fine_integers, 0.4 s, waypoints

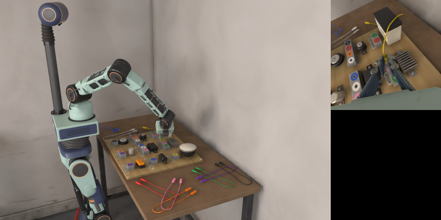R 468 -127 73, 18 68 -71, 97 -25 0, 11. Base. Camera -202 -1692 873, 38 86 -35, 91 -41 -1
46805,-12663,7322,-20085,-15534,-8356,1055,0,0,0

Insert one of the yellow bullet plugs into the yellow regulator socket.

46817,-12644,5814,-20096,-15531,-8356,0,-6,-1,0
